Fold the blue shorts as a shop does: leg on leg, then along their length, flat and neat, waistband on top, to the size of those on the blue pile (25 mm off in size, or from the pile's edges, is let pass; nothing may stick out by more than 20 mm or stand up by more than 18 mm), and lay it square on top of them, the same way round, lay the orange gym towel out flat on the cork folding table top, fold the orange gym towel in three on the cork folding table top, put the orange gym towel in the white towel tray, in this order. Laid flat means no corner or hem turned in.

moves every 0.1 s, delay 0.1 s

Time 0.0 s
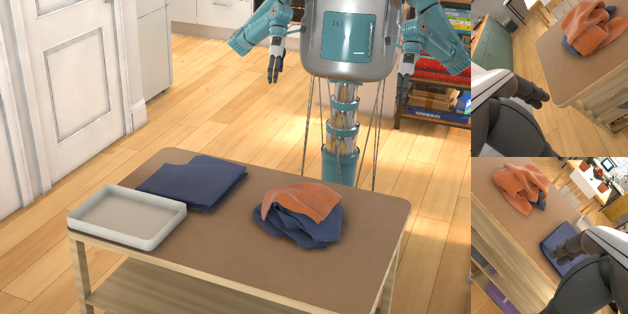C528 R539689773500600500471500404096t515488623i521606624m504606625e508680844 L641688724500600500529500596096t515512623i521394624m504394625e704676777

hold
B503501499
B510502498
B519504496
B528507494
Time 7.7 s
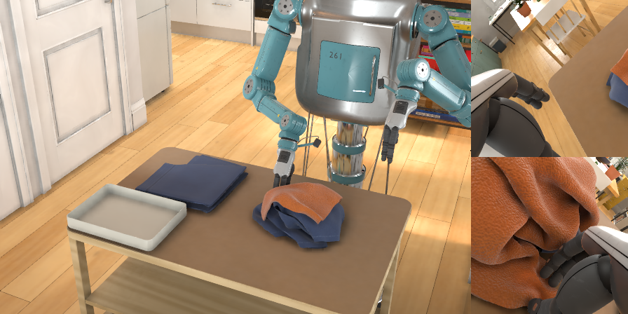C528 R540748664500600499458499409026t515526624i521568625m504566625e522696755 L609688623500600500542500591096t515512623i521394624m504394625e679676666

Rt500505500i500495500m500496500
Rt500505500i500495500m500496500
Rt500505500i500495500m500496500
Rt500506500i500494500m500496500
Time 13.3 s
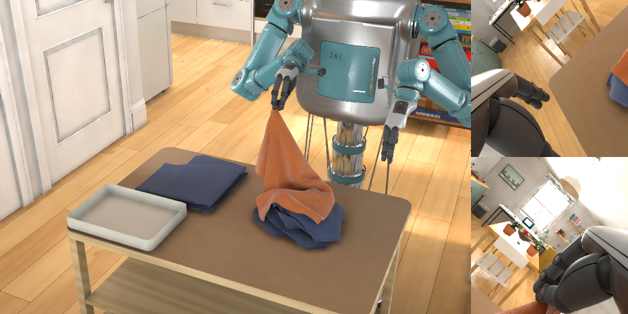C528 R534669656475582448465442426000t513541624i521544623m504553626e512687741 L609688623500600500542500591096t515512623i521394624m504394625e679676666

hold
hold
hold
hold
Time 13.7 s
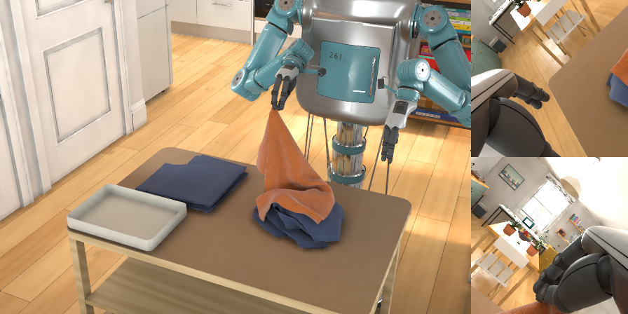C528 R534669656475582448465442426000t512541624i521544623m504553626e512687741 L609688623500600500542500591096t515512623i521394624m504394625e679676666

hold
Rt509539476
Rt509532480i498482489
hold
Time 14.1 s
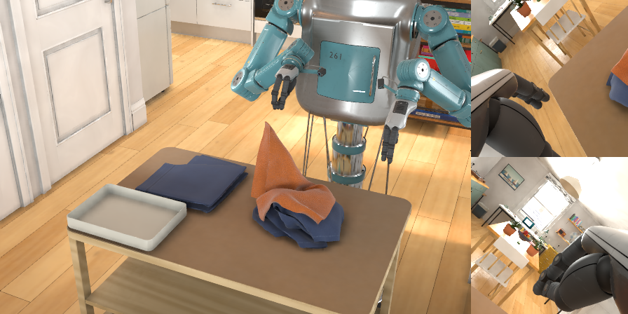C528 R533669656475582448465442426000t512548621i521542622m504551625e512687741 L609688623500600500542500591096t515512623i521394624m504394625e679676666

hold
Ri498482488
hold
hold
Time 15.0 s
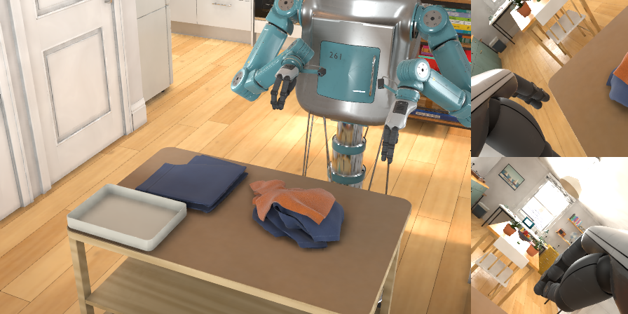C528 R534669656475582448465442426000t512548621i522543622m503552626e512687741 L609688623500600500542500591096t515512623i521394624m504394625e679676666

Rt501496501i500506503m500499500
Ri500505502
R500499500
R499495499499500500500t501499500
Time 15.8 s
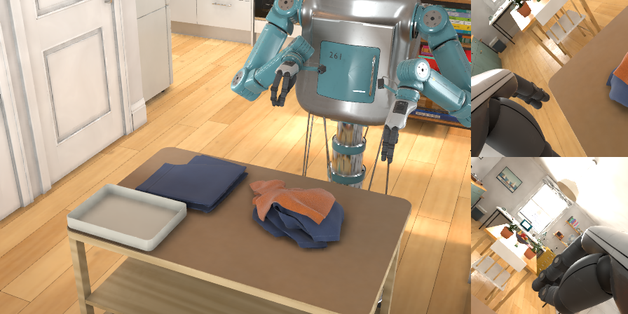C528 R533665654475580446466440427000t512544622i523546624m503552626e512685739 L609688623500600500542500591096t515512623i521394624m504394625e679676666

R495473492494500503500i501503501e495488488
R495472491494500503500e494487487
R495472491494500503500
R494473491494500503500m501498499
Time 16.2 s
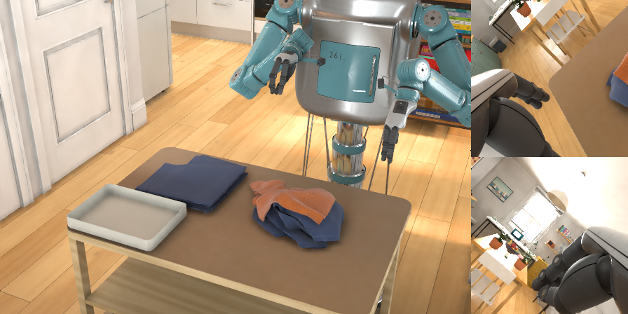C528 R531652650471574439469433433000t512544621i523547625m503552626e510680733 L609688623500600500542500591096t515512623i521394624m504394625e679676666

R494472491494500503500
R493472491494499503500
R492473491493499503500
R491474491493500503500
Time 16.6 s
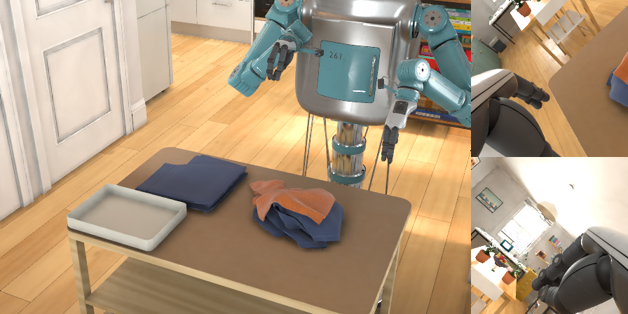C528 R529642647469568434472427438000t512544621i523547625m503551626e509676729 L609688623500600500542500591096t515512623i521394624m504394625e679676666

R492473491494500503500e494487491
R491473490494500502500e493486492
R490474490493500503500e494487493
R490474491493500503500e495489494
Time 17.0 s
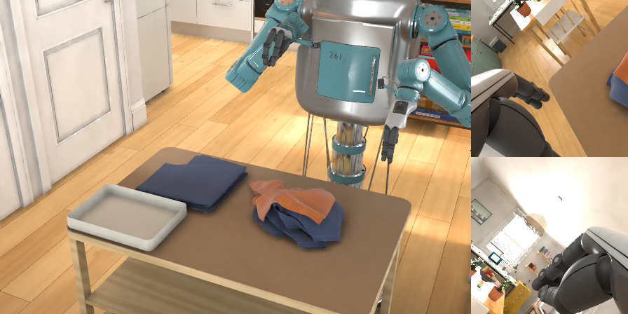C528 R525630642466560428475420445000t512544621i523547625m503551626e507671725 L609688623500600500542500591096t515512623i521394624m504394625e679676666

R490474491493500503500e495489494
R490474490494500503500e496488495
R489475490494500503500e495488495
R487475490494500502500
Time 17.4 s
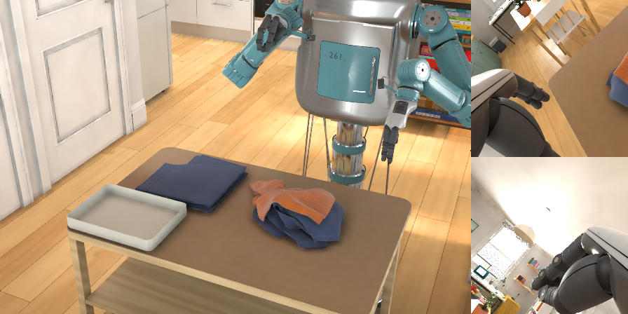C528 R520617637463551422479414454000t512544621i523548625m503551626e504665722 L609688623500600500542500591096t515512623i521394624m504394625e679676666

R485476491495500502500
R484476491496500502500
R483477492496500502500
R481478492496500502500
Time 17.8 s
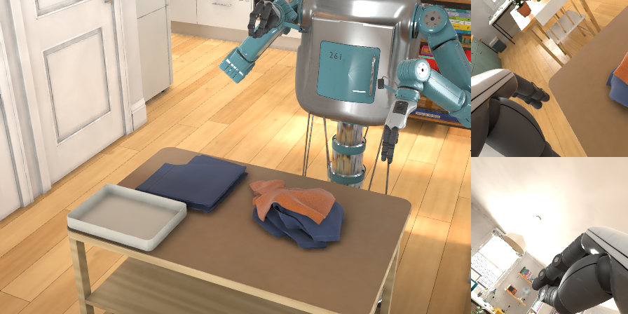C528 R514608634462545419481411459000t512544621i523548625m503551626e502661721 L609688623500600500542500591096t515512623i521394624m504394625e679676666

R480479492495500502500
R479480493495500502500t501500500
R480481494496500502500
R483484494497500501500
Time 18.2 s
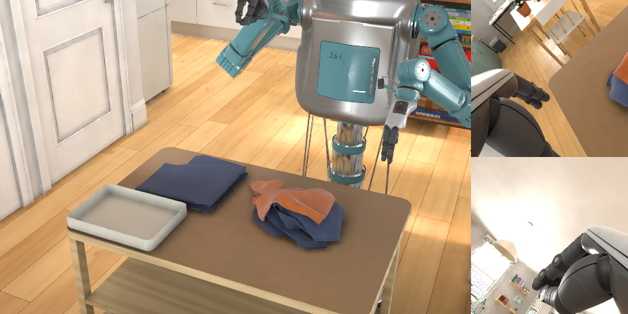C528 R506599630461539417484408465000t512544621i523548625m503551626e500656720 L609688623500600500542500591096t515512623i521394624m504394625e679676666

R486487495497500501500m501498499
R489491496
R493494498499500501500
hold
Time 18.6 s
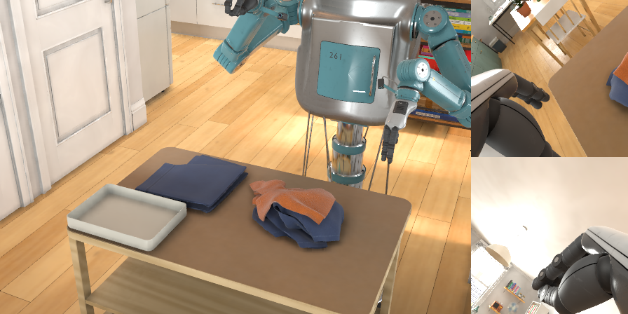C528 R499593628460535415485406468000t512544621i523548625m504551626e498653720 L609688623500600500542500591096t515512623i521394624m504394625e679676666

hold
hold
R502507502501500499500t500497501i501504501m500501500e497501504
R503514504503500498500t500480504i502520504m499513502e497504506
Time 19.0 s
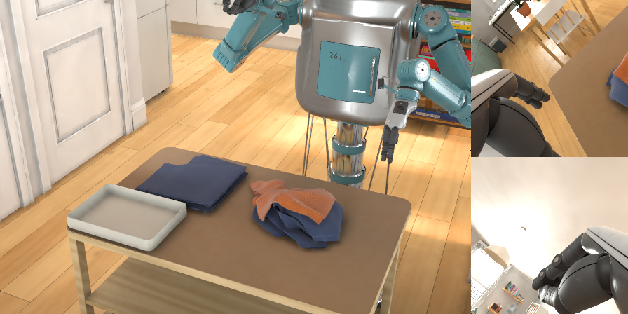C528 R499592628460535415485406469000t512544621i523548625m504551626e498652720 L609688623500600500542500591096t515512623i521394624m504394625e679676666

R504522507506500497500t500461504i502542504m499539502
R506528509508500497500t501455501i503547501m500542500
R508537512510500496500i499529498
R509543513512500494500t501484498i497517497m501515497
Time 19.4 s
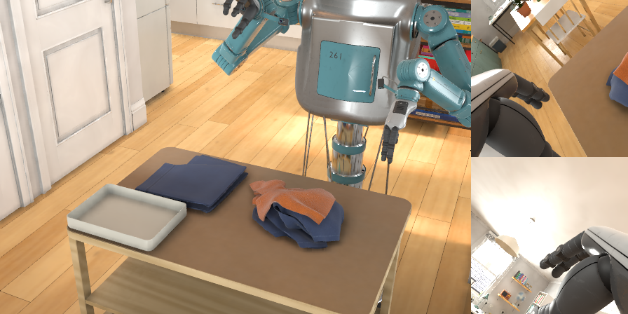C528 R501603631462544419482410460071t513503626i526589629m503590628e497655723 L609688623500600500542500591096t515512623i521394624m504394625e679676666

R509546514513500494500t501495499
R510546515513500494500i498507498e499515513
R510546515513500494500e499514513
R510546514513500494500t501500500e501515512
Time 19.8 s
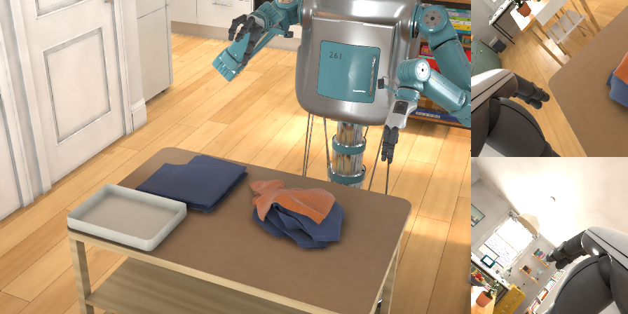C528 R505623638466561428474421445089t514494624i522598627m504599626e497663729 L609688623500600500542500591096t515512623i521394624m504394625e679676666

R510546514513500494500i499503498e502515512
R510546514513500494500
R510546514513500494500
R510546514513500494500t501500500i500504498
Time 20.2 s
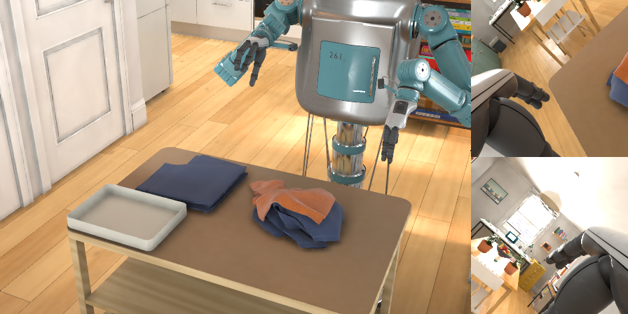C528 R510643645472576441468435431088t514494624i521596627m504600626e497670734 L609688623500600500542500591096t515512623i521394624m504394625e679676666

R510546514513500494500i500504498
R509547513513500494500i500504498
R509547513513500494500i500504498e503512514
R510547514513500494500
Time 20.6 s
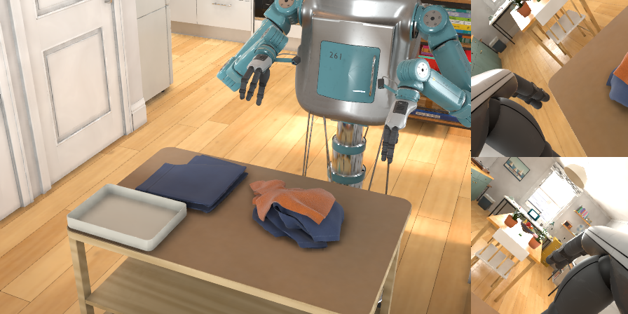C528 R514664651480587456463452421088t515494624i521595627m504600626e500676740 L609688623500600500542500591096t515512623i521394624m504394625e679676666

R509546514513500495500
R509547514513500494500
R510547513512500494500
R510547513512500494500
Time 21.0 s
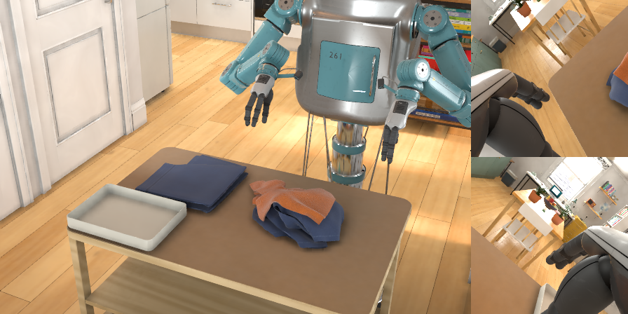C528 R519684658487596473460470413088t515494624i521595627m504600626e502682746 L609688623500600500542500591096t515512623i521394624m504394625e679676666

R509547514513500494500
R509546514513500494500e505507510
R508540512511500495500
R507534509509500496500
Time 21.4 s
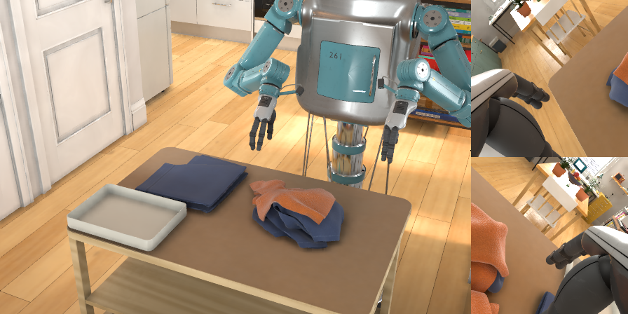C528 R523706665497600493458492410088t515494624i521595627m504600626e506687752 L609688623500600500542500591096t515512623i521394624m504394625e679676666

R505525507506500497500
R504518505505500498500
R502509503
R501503501
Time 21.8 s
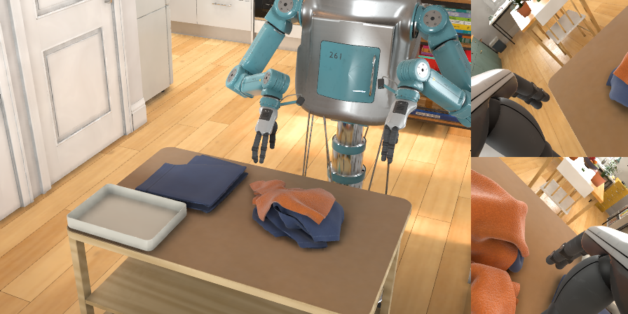C528 R525714667500600500458500409088t515494624i521595627m504600626e507688753 L609688623500600500542500591096t515512623i521394624m504394625e679676666

hold
hold
R501503499
R503506498
R505510497
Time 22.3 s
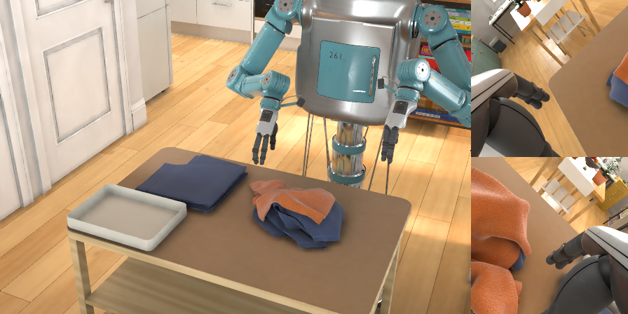C528 R526715667500600500458500409088t515494624i521595627m504600626e508689754 L609688623500600500542500591096t515512623i521394624m504394625e679676666

R506513497
R507517497
R509520496
R508521496
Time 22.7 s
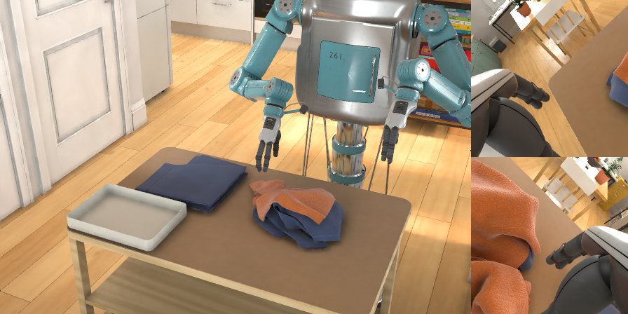C528 R528721666500600500458500409088t515494624i521595627m504600626e510690754 L609688623500600500542500591096t515512623i521394624m504394625e679676666

R507522496
R506523497
R505523498
R503523499
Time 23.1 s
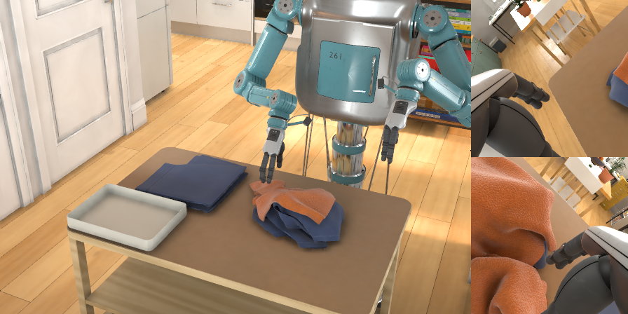C528 R531731664500600500458500409088t515494624i521595627m504600626e514692754 L609688623500600500542500591096t515512623i521394624m504394625e679676666

R502524499
R501524500e502502502
R500523500
R499520500
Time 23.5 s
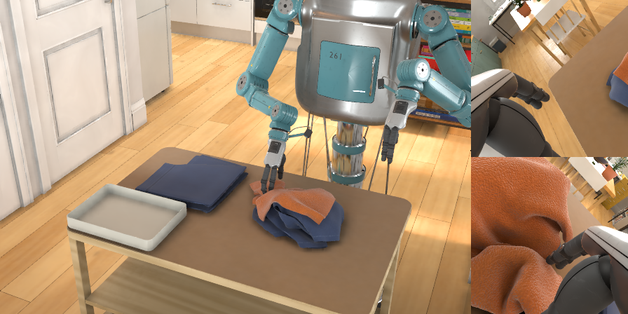C528 R532741664500600500458500409088t515494624i521595627m504600626e516694755 L609688623500600500542500591096t515512623i521394624m504394625e679676666

R500517500
R500513500i501505498
R500510501i501505497
Ri501505496
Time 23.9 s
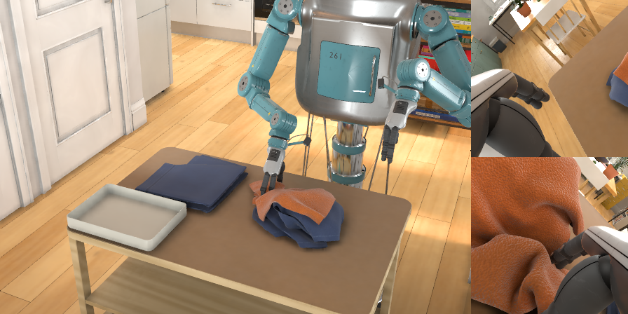C528 R532747664500600500458499409089t515494624i521597627m504600626e517694755 L609688623500600500542500591096t515512623i521394624m504394625e679676666

R500504501
hold
hold
Rt500504500i500490501m500498500
Rt500506500i500486502m500495500
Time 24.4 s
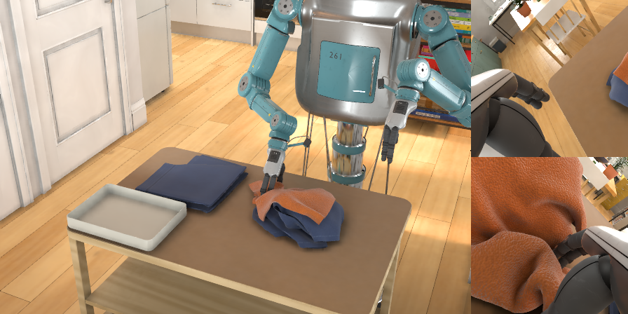C528 R532748664499600499458499409091t515495624i521601623m504600625e518695756 L609688623500600500542500591096t515512623i521394624m504394625e679676666

Rt500506500i500487502
Rt500506500i500489501m500495500
Rt500506500i500492501m500495500
Rt500506500i500493501m500495500
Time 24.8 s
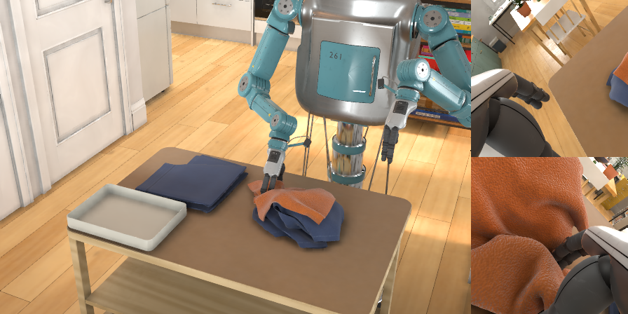C528 R532748664499600499458499409073t515502624i521587625m504594625e518695756 L609688623500600500542500591096t515512623i521394624m504394625e679676666

Rt500506500i500494500m500495500
Rt500505500i500495500m500495500
Rt500505500i500495500m500495500
Rt500505500i500495500m500495500
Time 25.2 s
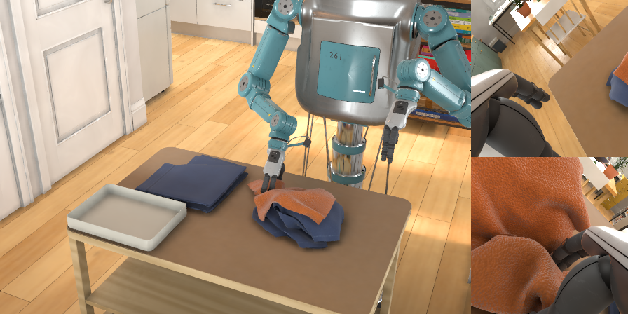C528 R532748664499600499458499409062t515508624i521583625m504588625e518695756 L609688623500600500542500591096t515512623i521394624m504394625e679676666

Rt500505500i500495500m500495500
Rt500504500i500495500m500495500
Rt500504500i500495500m500495500
Rt500504500i500495500m500495500
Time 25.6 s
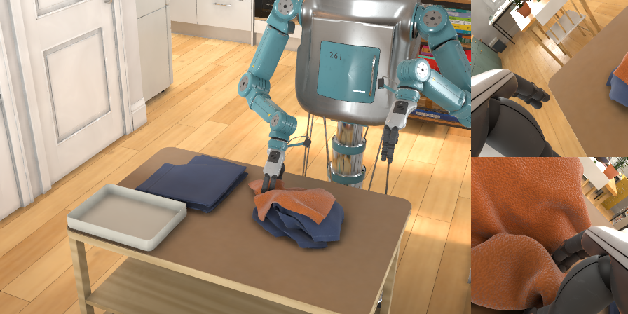C528 R532748664500600500458499409051t515514624i521578625m504582625e518695755 L609688623500600500542500591096t515512623i521394624m504394625e679676666

Rt500504500i500495500m500495500
Rt500504500i500495500m500495500
Rt500504500i500495500m500495500
Rt500504500i500495500m500495500
